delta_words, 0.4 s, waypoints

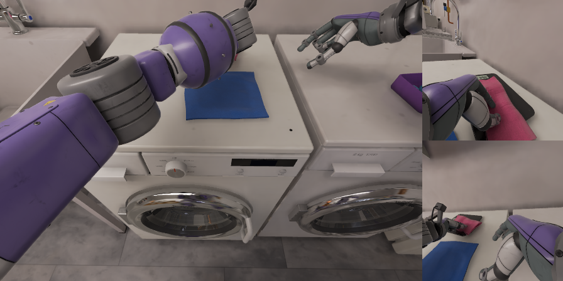R 230 231 454, -69 72 1, 3 2 100, 43, tips 15 7 124, 15 87 125, 6 44 74, -10 41 66. L 19 297 611, 29 71 65, 91 2 -42, 5, tips 17 -34 123, 16 -64 125, 7 -44 69, -10 -41 61. Camera 333, 0 77 63, 100 0 0

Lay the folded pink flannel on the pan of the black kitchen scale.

R right 0 open 1t500500500i500501500m500500500r500500500 L left 8 up 17 near 1 tipnear 1 cw 1 open 3t499502501i499499500m500500502r500500503
